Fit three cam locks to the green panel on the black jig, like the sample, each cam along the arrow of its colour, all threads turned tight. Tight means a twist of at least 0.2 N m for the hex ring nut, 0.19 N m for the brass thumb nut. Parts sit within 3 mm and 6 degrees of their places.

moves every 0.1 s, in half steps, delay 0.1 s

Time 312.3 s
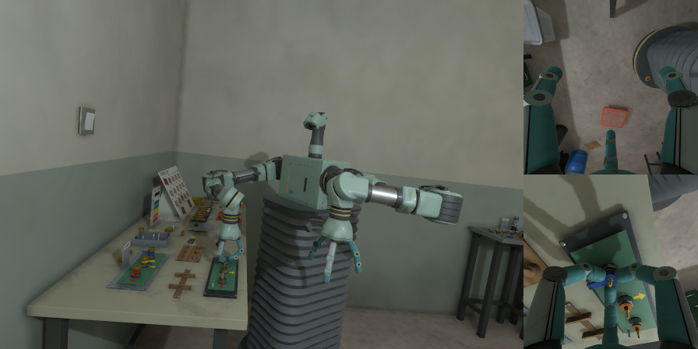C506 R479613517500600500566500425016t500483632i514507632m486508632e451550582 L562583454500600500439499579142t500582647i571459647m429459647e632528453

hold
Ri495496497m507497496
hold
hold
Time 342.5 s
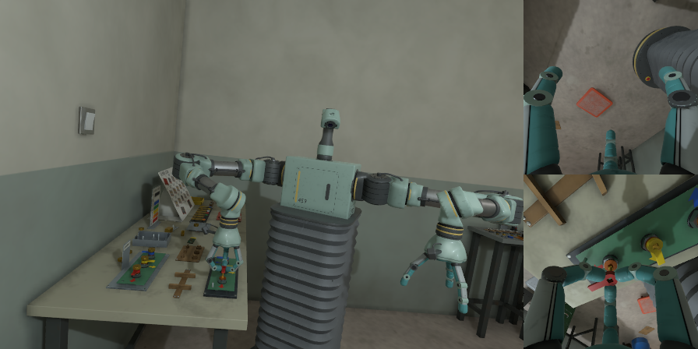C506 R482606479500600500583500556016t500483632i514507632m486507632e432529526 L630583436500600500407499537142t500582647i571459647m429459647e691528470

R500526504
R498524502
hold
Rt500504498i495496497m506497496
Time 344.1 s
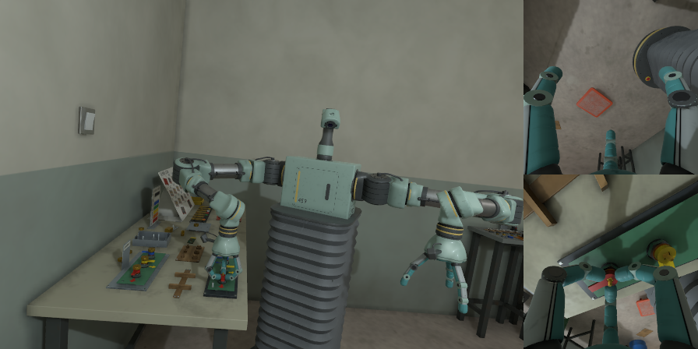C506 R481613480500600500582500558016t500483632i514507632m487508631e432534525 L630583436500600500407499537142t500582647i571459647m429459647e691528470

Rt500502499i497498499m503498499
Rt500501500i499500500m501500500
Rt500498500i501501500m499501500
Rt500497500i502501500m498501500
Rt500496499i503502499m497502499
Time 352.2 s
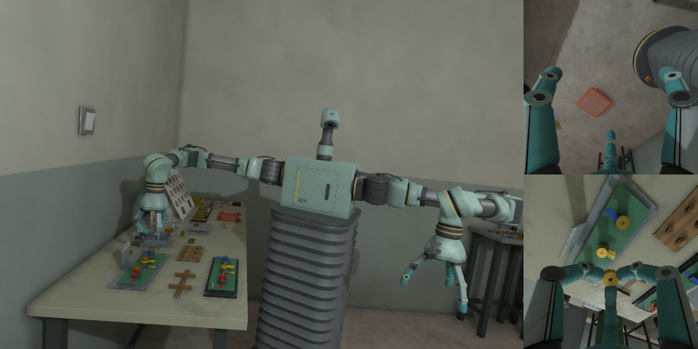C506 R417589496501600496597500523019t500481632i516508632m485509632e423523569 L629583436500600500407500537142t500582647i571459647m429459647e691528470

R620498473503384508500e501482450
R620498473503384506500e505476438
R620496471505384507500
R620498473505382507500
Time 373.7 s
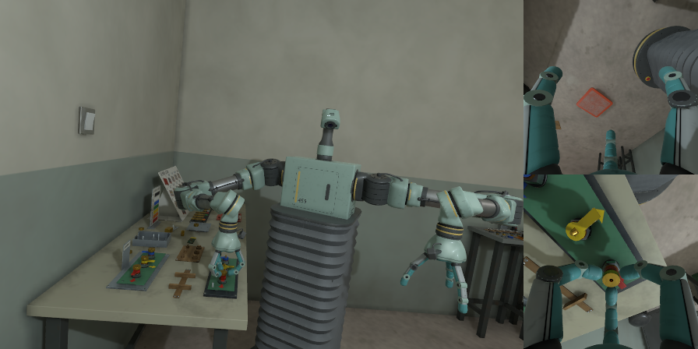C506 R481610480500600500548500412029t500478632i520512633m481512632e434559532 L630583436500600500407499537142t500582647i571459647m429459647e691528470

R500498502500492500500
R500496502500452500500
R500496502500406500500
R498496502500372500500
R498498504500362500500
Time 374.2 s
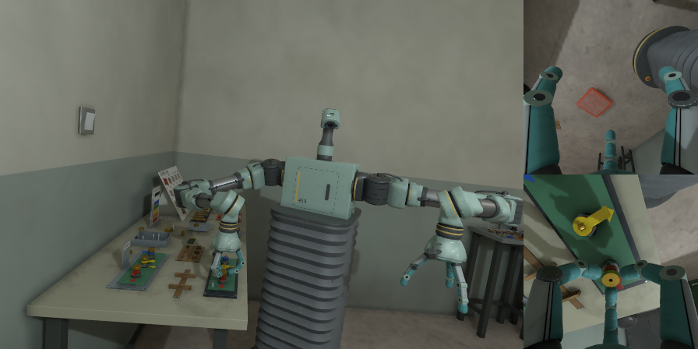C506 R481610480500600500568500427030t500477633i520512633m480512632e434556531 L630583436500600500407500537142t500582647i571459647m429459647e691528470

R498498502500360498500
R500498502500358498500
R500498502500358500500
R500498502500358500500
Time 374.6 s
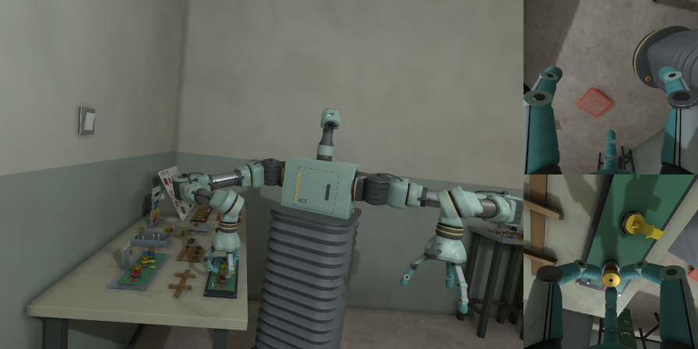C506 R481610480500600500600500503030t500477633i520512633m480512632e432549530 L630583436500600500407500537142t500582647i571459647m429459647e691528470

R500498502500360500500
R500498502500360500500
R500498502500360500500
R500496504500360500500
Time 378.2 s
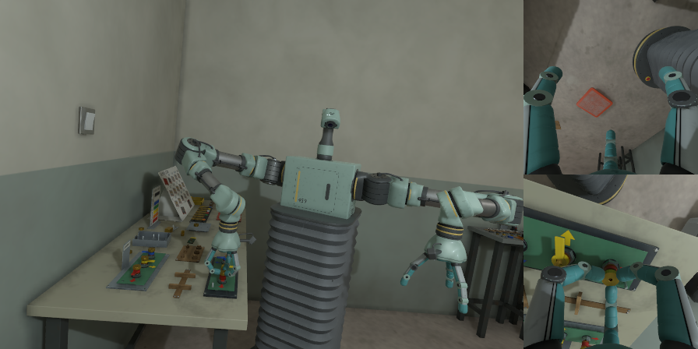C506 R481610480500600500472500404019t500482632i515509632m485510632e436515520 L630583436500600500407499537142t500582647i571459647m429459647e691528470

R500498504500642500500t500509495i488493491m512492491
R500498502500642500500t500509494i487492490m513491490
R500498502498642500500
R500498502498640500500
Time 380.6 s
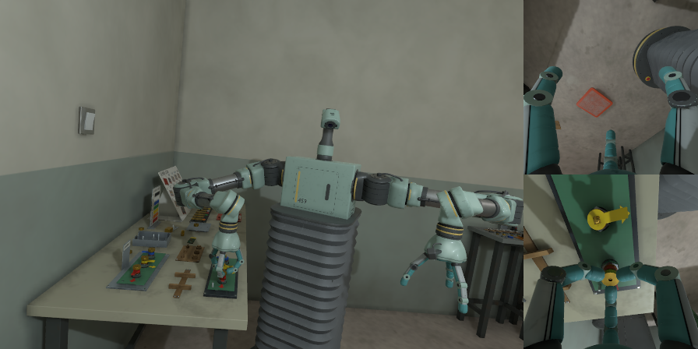C506 R481610480500600500572500431019t500482632i515509632m485509632e434555531 L630583436500600500407499537142t500582647i571459647m429459647e691528470

R498498504500548500500
hold
Rt500509495m512489490
hold
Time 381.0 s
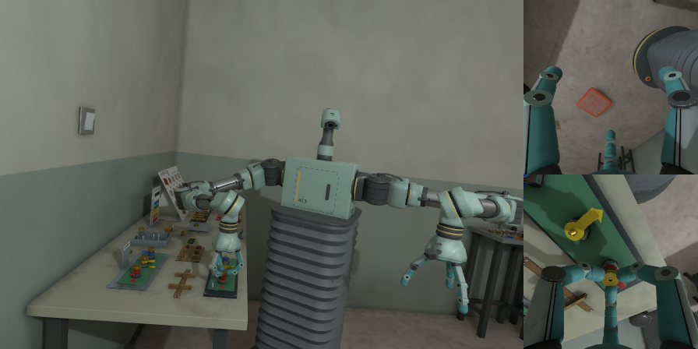C506 R481610480500600500547500412019t500482632i515509632m485509632e435559532 L630583436500600500407499537142t500582647i571459647m429459647e691528470

Rt500507496i490494493m509492492
Rt500502499i496498498m504497498
Rt500499500i501500500m500501500
Rt500498500i502501500m498501500
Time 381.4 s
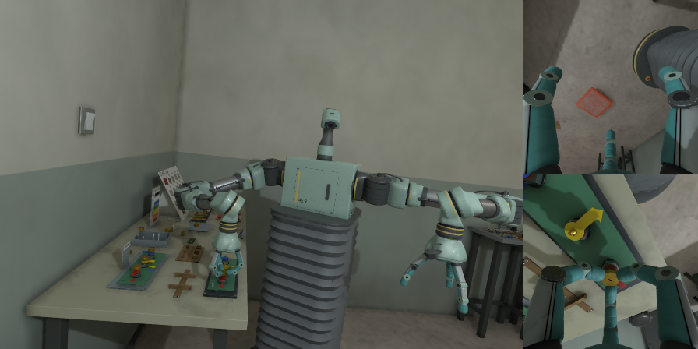C506 R481610480500600500547501412020t500482632i515509632m484509632e435559532 L630583436500600500407499537142t500582647i571459647m429459647e691528470

Rt500496500i503501500m497502500
hold
Rm498501500
Ri501501500
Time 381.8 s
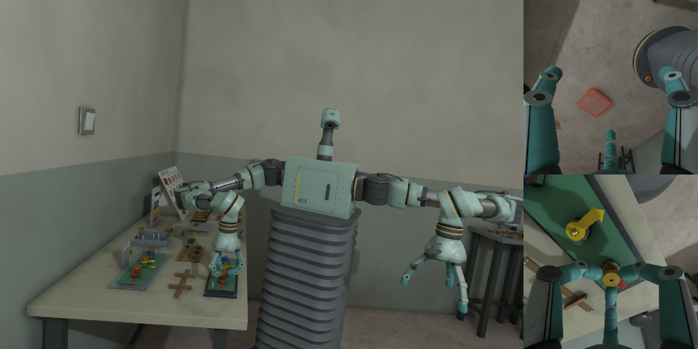C506 R481610480500600500548501412027t500478632i518510632m481511632e435559532 L630583436500600500407500537142t500582647i571459647m429459647e691528470

R500498502500490500500i501501500
R500498502500450500500i501501500m499500500
R500496502500406498500i501501500
R500496502500372498500
R500496502500362498500
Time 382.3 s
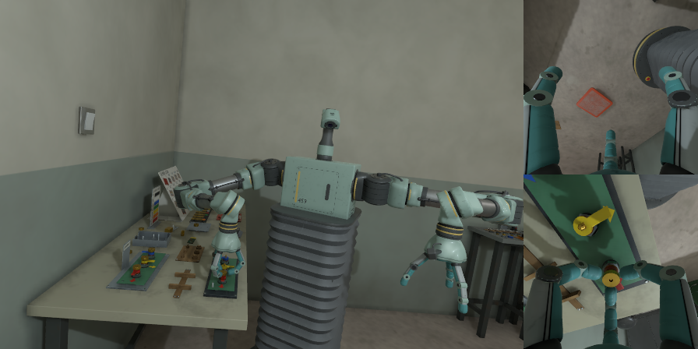C506 R481610480500600501575500434029t500477632i520512632m480511632e433555531 L630583436500600500407500537142t500582647i571459647m429459647e691528470

R500498502500360500500
R500498502498360500500
R500498502500358500500
R500498504500358498500
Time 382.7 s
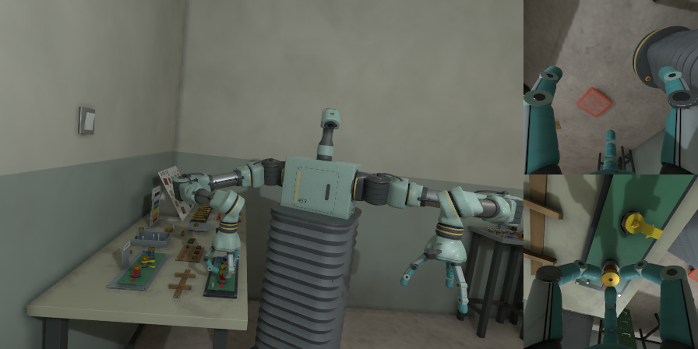C506 R481610480500600500600500503030t500477632i520512632m480511632e432549530 L630583436500600500407500537142t500582647i571459647m429459647e691528470

R500498502500358498500e497452488
R500498502500360498500
R500496502500360500500
R500496502500360500500
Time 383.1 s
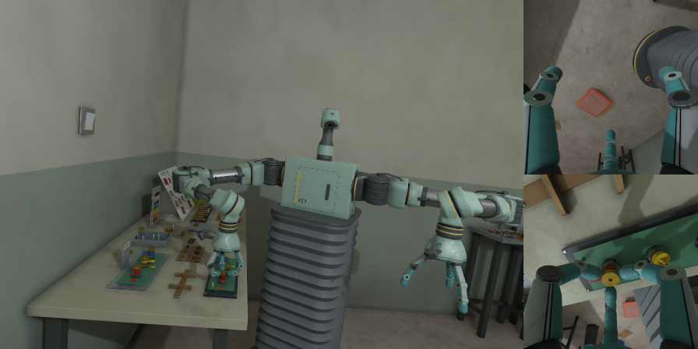C506 R481610480500600500562500579030t500477632i520512632m480511632e431541529 L630583436500600500407500537142t500582647i571459647m429459647e691528470

R500498502498358500500
R498498502500358500500
R500498504500358500500
R500498504500360500500
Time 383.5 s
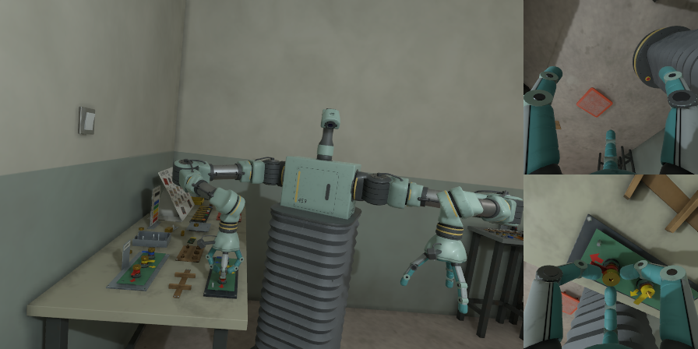C506 R481610480500600500480500598030t500477632i520512632m480511632e431535527 L630583436500600500407500537142t500582647i571459647m429459647e691528470

R500498504500360498500
R500498502500360498500
R500496502500358498500
R500498502500358500500
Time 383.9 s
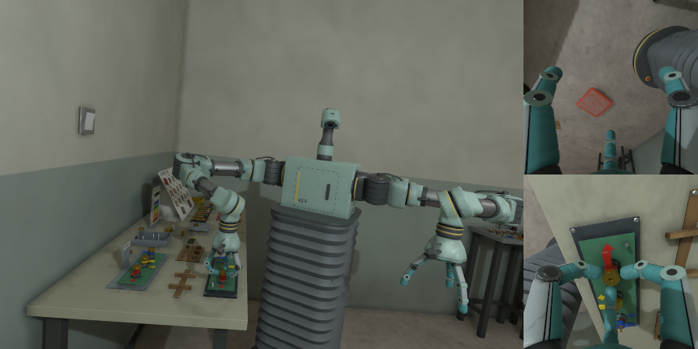C506 R481610480500600500413500549030t500477632i520512632m480511632e432528525 L630583436500600500407500537142t500582647i571459647m429459647e691528470

R498498502500358500500
R500498502500360500500
R500498502500360500500
R500498502500360500500e512462485
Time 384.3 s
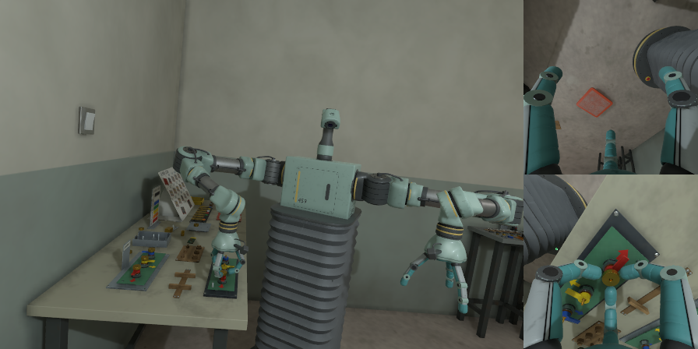C506 R481610480500600500406500465030t500477632i520512632m480511632e433522523 L630583436500600500407500537142t500582647i571459647m429459647e691528470

R500498502500358498500
R500496502500358498500
R500496502500358500500
R498498502500368500500
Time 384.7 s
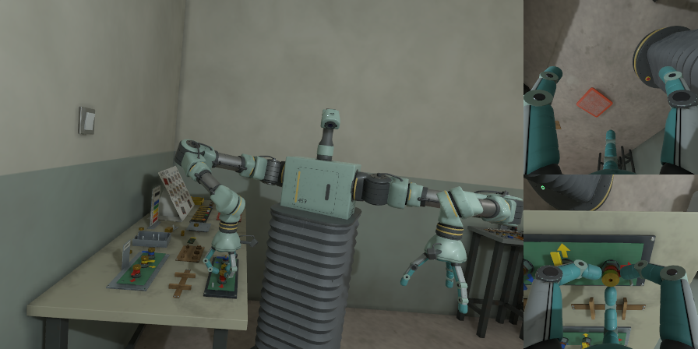C506 R481610480500600500466500406030t500477632i520512632m480511632e436516521 L630583436500600500407500537142t500582647i571459647m429459647e691528470

R500498502500408500500
R500498502500454500500
R500498504
R500498504500498500500
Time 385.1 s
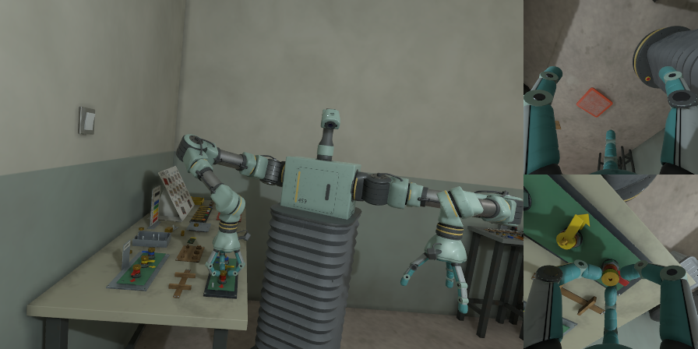C506 R481610480500600500527500404030t500477632i520512632m480511632e437512519 L630583436500600500407499537142t500582647i571459647m429459647e691528470

hold
hold
Rt500504500i497498500m503498500
Rt500505500i496497500m504498500
hold
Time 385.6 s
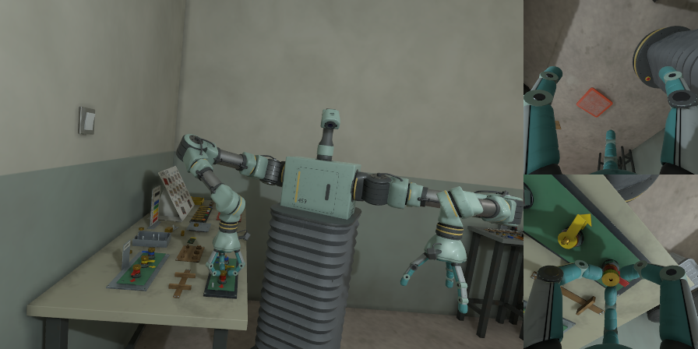C506 R481610480500600500528500404026t500479632i519511632m481510632e437512519 L630583436500600500407499537142t500582647i571459647m429459647e691528470

Rt500503500i496497500m504498500
Rt500498500i496498500m500501500
Rt500500499i497498498m503498498
R498500502t500505497i492495494m509495494
R498500502t500508496i490494492m511494493
Rt500505497i492496494m508496495
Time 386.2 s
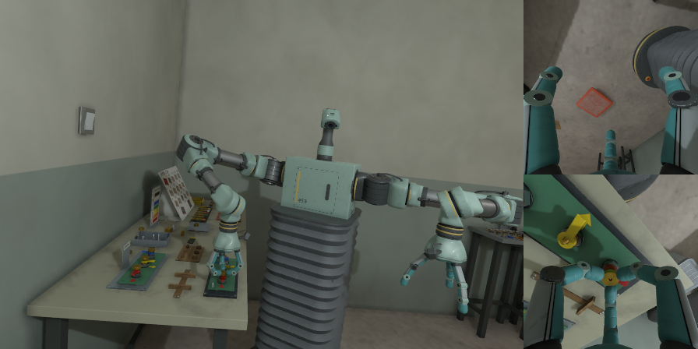C506 R481610480500600500528500404019t500482631i515508632m485509632e437512519 L630583436500600500407499537142t500582647i571459647m429459647e691528470

Rt500506497i490495494m509495495
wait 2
R500500502500508500500t500507496i489494492m510494493
R500500502500548500500t500508495i487494491m512493492
R500500502500594500500t500507496i489494492m510494493
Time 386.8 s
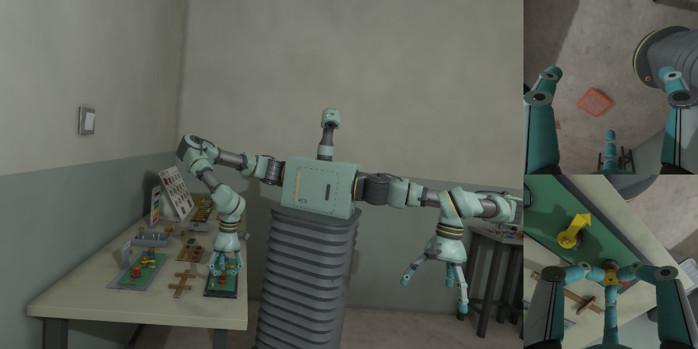C506 R481610480500600500527500404019t500482631i515508632m485509632e437512519 L630583436500600500407499537142t500582647i571459647m429459647e691528470

R500500502498628500500t500508495i487494491m511493492
R500500502498640500500t500509494i486494490m512492491
R500500502498642500500
R500500502500642500500
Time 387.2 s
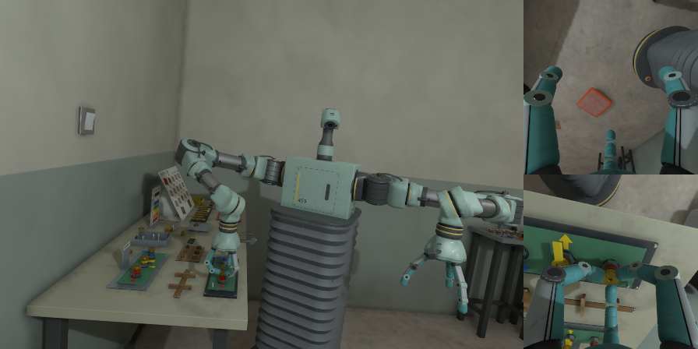C506 R481610480500600500463500407019t500482631i515508632m485509631e435517521 L630583436500600500407499537142t500582647i571459647m429459647e691528470

R500500502500642500500m512491491e491532509
R500500502500642500500
R500500502498642500500
R500500502500642500500
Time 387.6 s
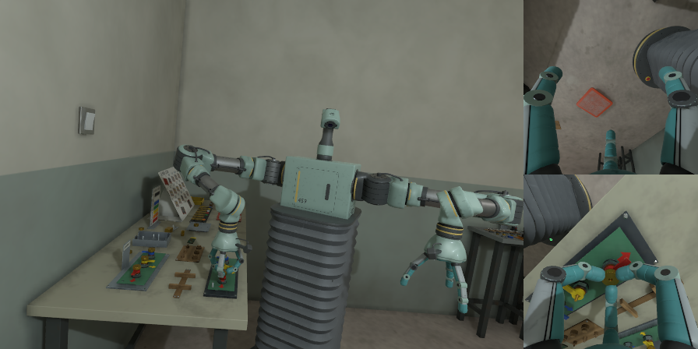C506 R481610480500600500405500468019t500482631i515508632m485509631e433522523 L630583436500600500407499537142t500582647i571459647m429459647e691528470

R500500502500642500500
R500500502500642500500
R500500502500642502500
R500500502500642502500
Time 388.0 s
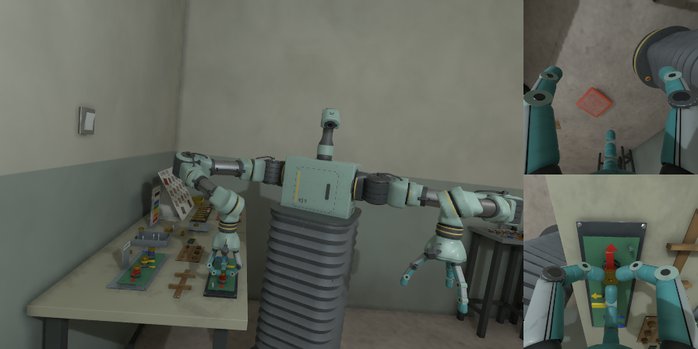C506 R481610480500600500415500552019t500482631i515508632m485509631e432529525 L630583436500600500407500537142t500582647i571459647m429459647e691528470

R500500502500642500500
R500500502498642500500i485495491
R500500502498642500500
R500500502500642502500e502534504
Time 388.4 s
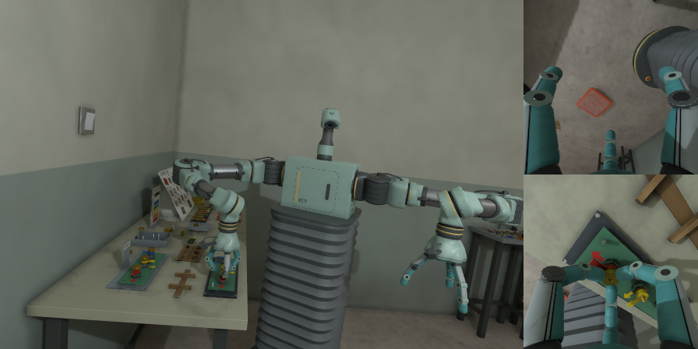C506 R481610480500600500485500599019t500482631i515508632m485509631e431536527 L630583436500600500407499537142t500582647i571459647m429459647e691528470

R500500502500642500500
R500500502500642500500
R500500502500642500500
R500500502500642500500
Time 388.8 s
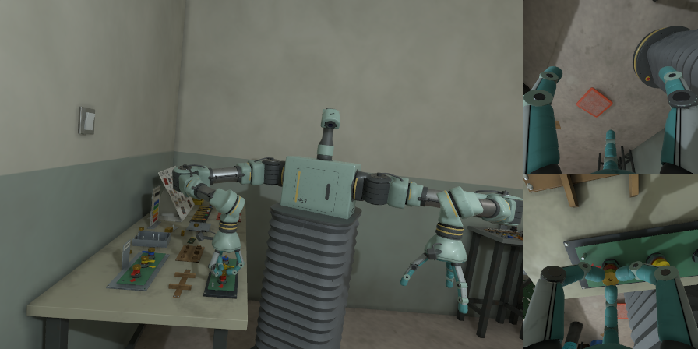C506 R481610480500600500566500575019t500482631i515508632m485509631e431542529 L630583436500600500407499537142t500582647i571459647m429459647e691528470

R500500502500642500500
R500500502500642500500
R500500502500642500500
R500500502500642500500
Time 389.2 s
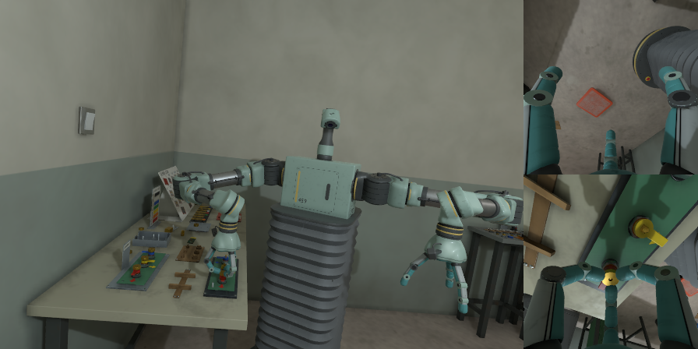C506 R481610480500600500600500498019t500482631i515508632m485509631e432550530 L630583436500600500407499537142t500582647i571459647m429459647e691528470

R500500502500642500500
R498500502500632500500
R498500502500592500500i484496490m512490490
R500500502500546500500
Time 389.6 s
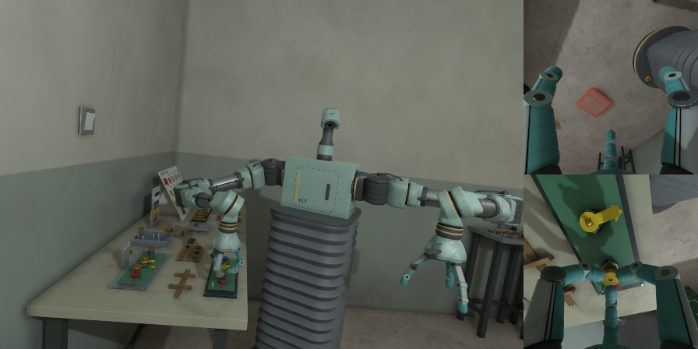C506 R481610480500600500564500423019t500482631i515508632m485509631e434557532 L630583436500600500407499537142t500582647i571459647m429459647e691528470

hold
R500500502500502500500
hold
hold
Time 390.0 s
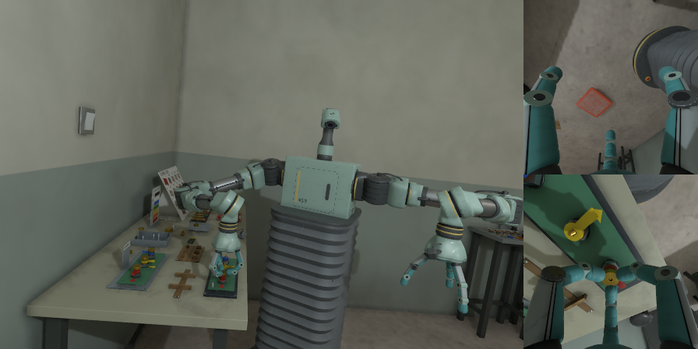C506 R481610480500600500546500411019t500482631i515508632m485509631e435559532 L630583436500600500407500537142t500582647i571459647m429459647e691528470

Rt500507496i488496493m509492493
Rt500502499i496499498m503497498
Rt500499500i501500500m499500500
Rt500498500i502501500m498501500
Rt500496500i503502500m497502500
Rm497502500
Rt500497500i502502500
Ri502502500
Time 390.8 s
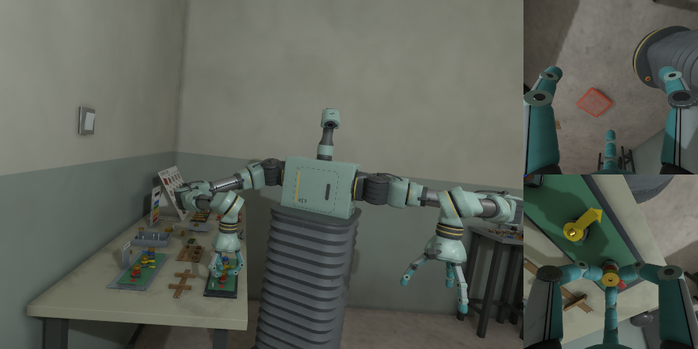C506 R481610480500600500547500411027t500478631i519510632m482511632e435559532 L630583436500600500407500537142t500582647i571459647m429459647e691528470

R500498502500492500500t500499501m499501501
R498496502500454500500
R498496502500410500500m499500501
R498496504500380500500
R500496504500370500500m499500500
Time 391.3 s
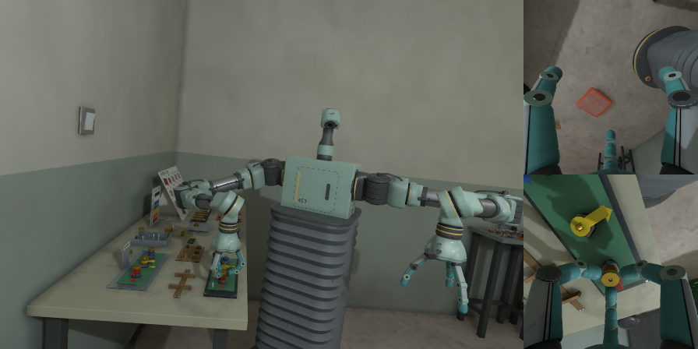C506 R481610479500600500566500425030t500477632i520511632m481512633e434557531 L630583436500600500407500537142t500582647i571459647m429459647e691528470

R500496504500368500500
R500496502500366500500
R500498502500366498500
R500498502500368498500
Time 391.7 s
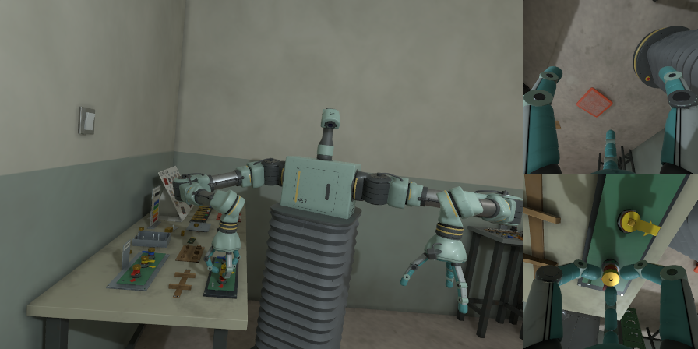C506 R481610480500600500600500496030t500477632i520511632m480512633e432550530 L630583436500600500407500537142t500582647i571459647m429459647e691528470

R498498502500368498500e495456491
R498498502498368500500
R500498502498366500500
R500498502500366500500
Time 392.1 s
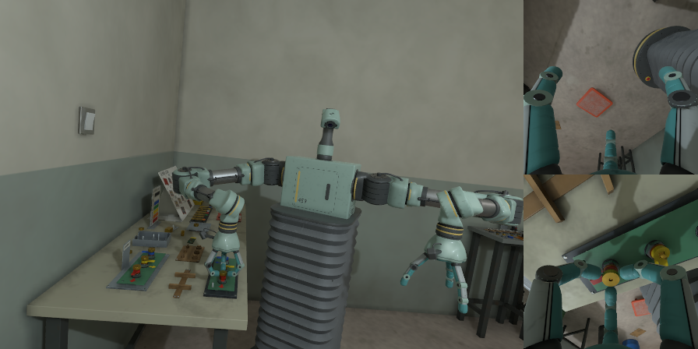C506 R481610480500600500572500570030t500477632i520511632m480512633e431542529 L630583436500600500407500537142t500582647i571459647m429459647e691528470

R500496502500366500500
R500496502500368500500
R500498502500368500500
R500498504500368500500
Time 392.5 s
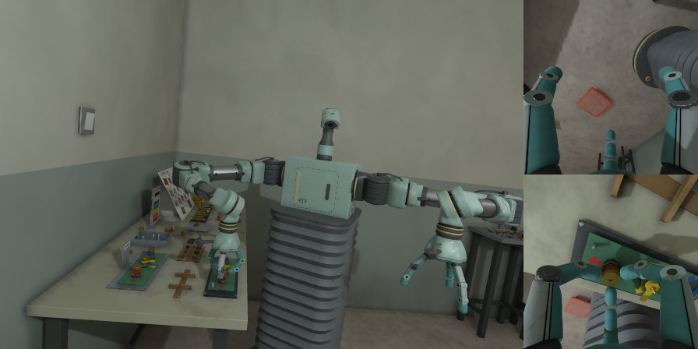C506 R481610479500600500498500600030t500477632i520511632m480512633e431536527 L630583436500600500407500537142t500582647i571459647m429459647e691528470

R498498502500366500500
R500498504500366498500
R500498502500366498500
R500498502500368500500
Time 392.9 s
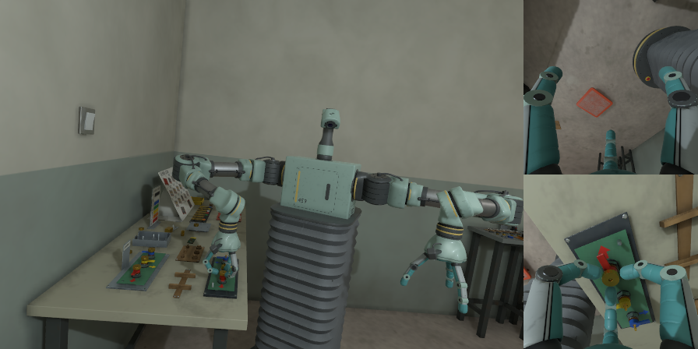C506 R481610479500600500425500567030t500477632i520511632m480512633e432530526 L630583436500600500407500537142t500582647i571459647m429459647e691528470

R500498502500368500500
R500498502500374500500
R500498504500412500500
R500498502500456500500
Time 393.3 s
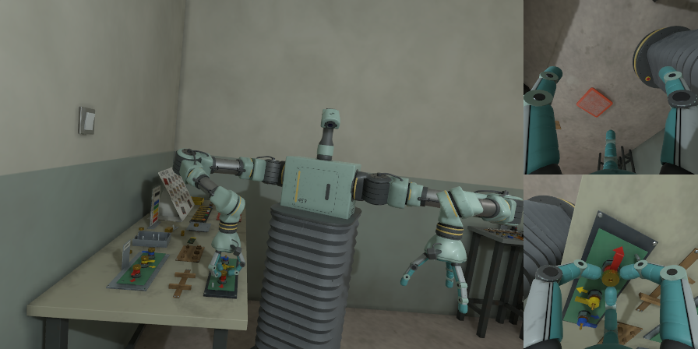C506 R481610480500600500401500484030t500477632i520511632m480512633e433523523 L630583436500600500407500537142t500582647i571459647m429459647e691528470

hold
hold
hold
R498498504t500505500i496498500m504497500
hold
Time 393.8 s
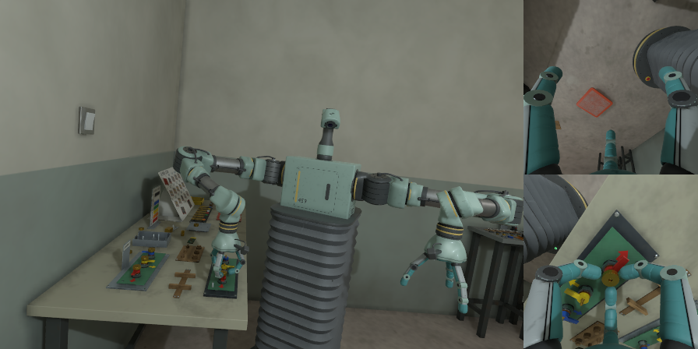C506 R481610479500600500404500473030t500477632i520511632m480512633e433523523 L630583436500600500407500537142t500582647i571459647m429459647e691528470

Rm504497500
Rt500499500i496498500m505498500
Ri500500501m501500500
Rt500503498i495497497m506497496
Rt500508495i489494492m511494491
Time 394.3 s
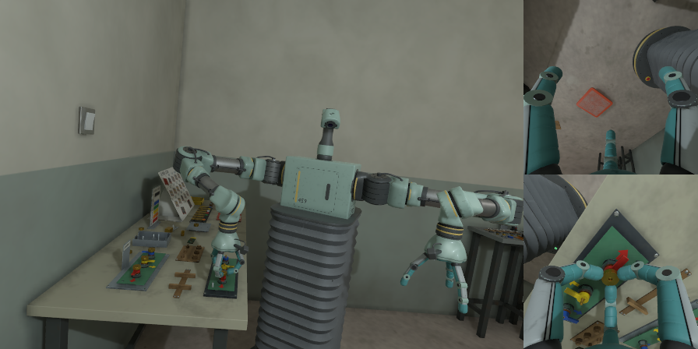C506 R481610480500600500404500473022t500480632i516509633m484509633e433523523 L630583436500600500407500537142t500582647i571459647m429459647e691528470

Rt500511494i485492489m515492489
Rt500506497i491495494m509495494
hold
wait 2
R500498502500522500500e502500496
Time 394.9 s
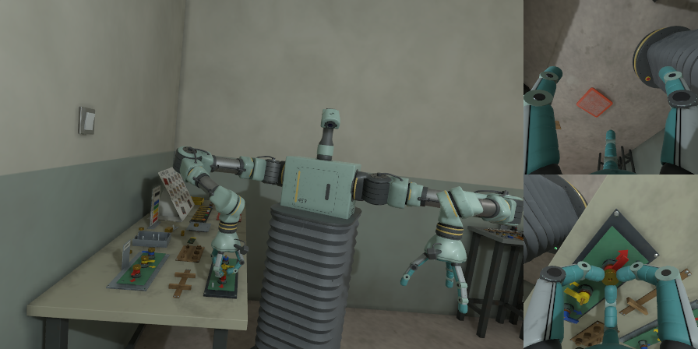C506 R481610480500600500404500473019t500482631i515509632m485509632e433523523 L630583436500600500407500537142t500582647i571459647m429459647e691528470

R500498502500562500500
R500498502500600500500
R500498502498618500500
R500498502498622500500
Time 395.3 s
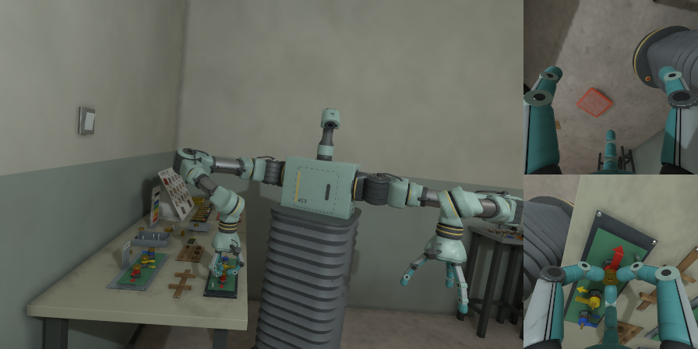C506 R481610480500600501402500522019t500482632i515509632m485509632e433526524 L630583436500600500407499537142t500582647i571459647m429459647e691528470

R500498502498622500500t500507496i490494493m511494493
R500498502500622500500t500506496i491495494m509495494
R500498502500622500500t500507496m510494494
R500498502500622500500t500506496m509495494
